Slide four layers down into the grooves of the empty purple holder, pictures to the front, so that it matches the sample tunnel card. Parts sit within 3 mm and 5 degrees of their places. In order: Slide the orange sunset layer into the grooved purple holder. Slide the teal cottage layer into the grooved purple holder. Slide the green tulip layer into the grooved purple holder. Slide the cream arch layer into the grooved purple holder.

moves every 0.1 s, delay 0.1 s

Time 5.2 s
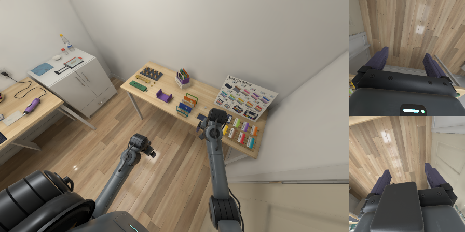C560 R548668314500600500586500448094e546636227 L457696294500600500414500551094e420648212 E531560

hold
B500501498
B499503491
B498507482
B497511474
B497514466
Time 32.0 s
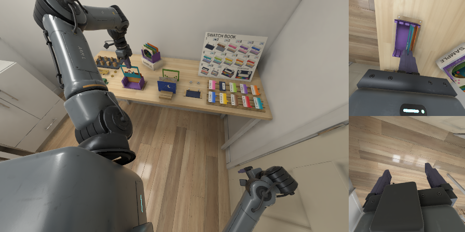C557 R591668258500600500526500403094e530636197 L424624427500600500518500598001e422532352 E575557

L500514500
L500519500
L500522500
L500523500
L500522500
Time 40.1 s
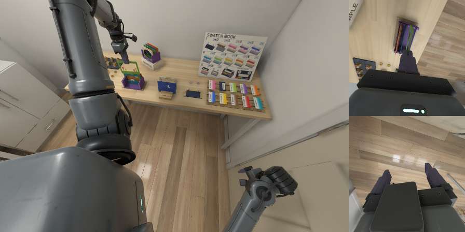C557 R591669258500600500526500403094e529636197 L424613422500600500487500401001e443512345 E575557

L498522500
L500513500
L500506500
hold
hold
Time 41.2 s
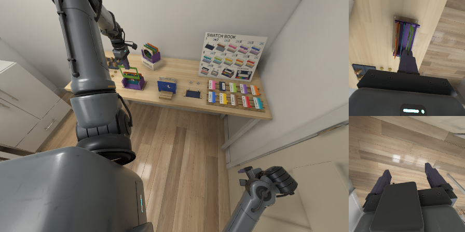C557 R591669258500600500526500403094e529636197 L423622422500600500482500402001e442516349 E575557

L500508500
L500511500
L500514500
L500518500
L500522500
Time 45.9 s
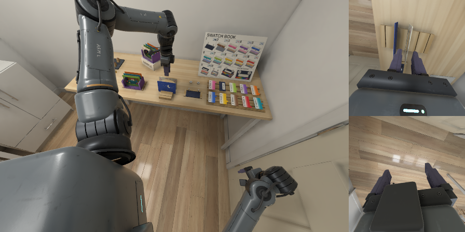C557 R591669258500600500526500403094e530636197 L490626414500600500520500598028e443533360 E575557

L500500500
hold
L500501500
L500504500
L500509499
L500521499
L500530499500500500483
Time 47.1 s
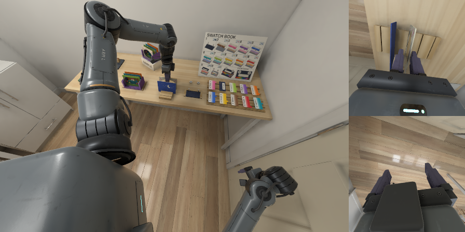C557 R591669258500600500526500403094e529636197 L490639414500600500520500598014e443540363 E575557

L500500501500500500489
hold
hold
hold
L500494500
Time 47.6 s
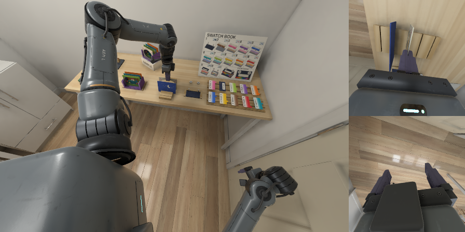C557 R591669258500600500526500403094e529636197 L490639414500600500520500598001e443540363 E575557

L500486500
L500471500
L499458500
L495451500e501471486
L487453500
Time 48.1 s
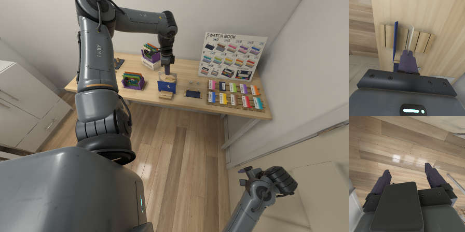C557 R591669258500600500526500403094e529636197 L490624414500600501520499598001e442534360 E575557

L469466501
L452481502499499500500
L442492502
L438498502
L438500502
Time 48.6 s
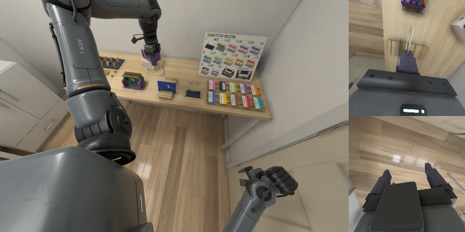C557 R591668258500600500526500403094e530636197 L467610415500600500519500598001e432524351 E575557

L439500502
L439500502
L439500503
L444502502500499501500
L454506502
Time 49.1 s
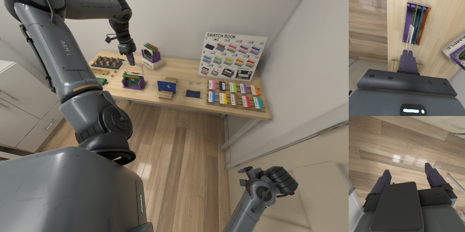C557 R591668258500600500526500403094e530636197 L433611416500600500519500598001e419522344 E575557

L471516501
L488525501
L497523500500500500500
L500514500
L500506500
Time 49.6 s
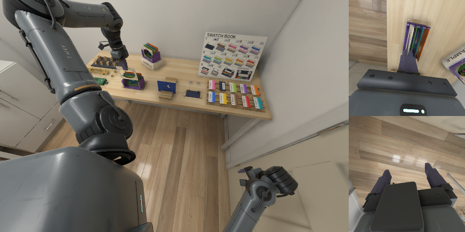C557 R591668258500600500526500403094e529636197 L422620417500600500519500598001e414526344 E575557

hold
L500500500
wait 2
L501502501
L501504501
L501507500
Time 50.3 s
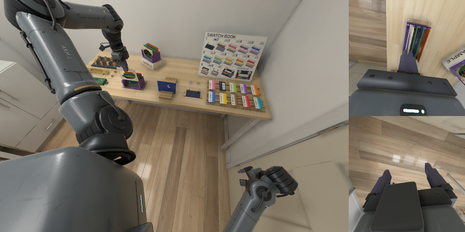C557 R591668258500600500526500403094e530636197 L422621417500600500519500598001e414527344 E575557

L500509500
L500511500
L501513500
L500518500
L500523500
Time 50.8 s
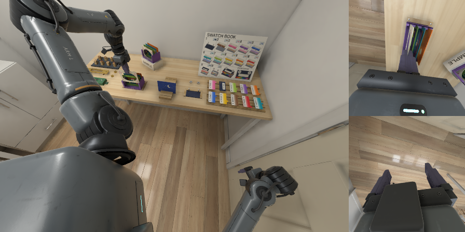C557 R591668258500600500526500403094e530636197 L422627417500600500519500598001e413530346 E575557

L500524500
L500522500
L500516500
L500510500
L499505500
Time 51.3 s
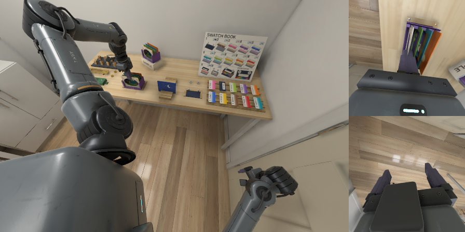C557 R591668258500600500526500403094e530636197 L422639417500600500519500598001e412536348 E575557

hold
L500500500
hold
L500500500500499500512
hold
L500500500500500500500
hold
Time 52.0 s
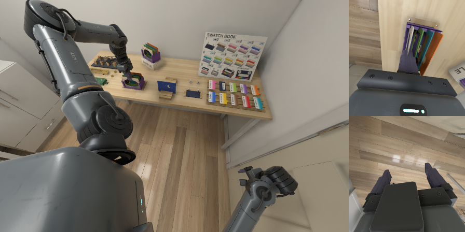C557 R591668258500600500526500403094e530636197 L422640417500600500518500598001e412536349 E575557

hold
hold
hold
hold
L500495500
L500488500500500500540
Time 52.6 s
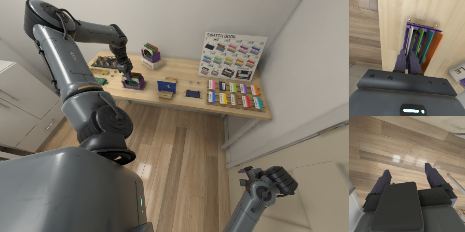C557 R591668258500600500526500403094e530636197 L422640417500600500518500598013e412536349 E575557

L500474500500500500540
L500461500500500500540
L500456500500500500540
L500458500500500500540
L500470500500500500540
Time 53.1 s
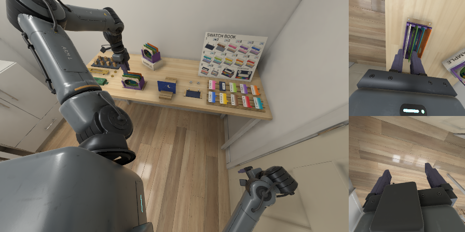C557 R591668258500600500526500403094e530636197 L422621417500600500518500598030e413528345 E575557

L500484500500500500540
L501494500499500500540
L500498500499500500540
L500500500500500500534
hold
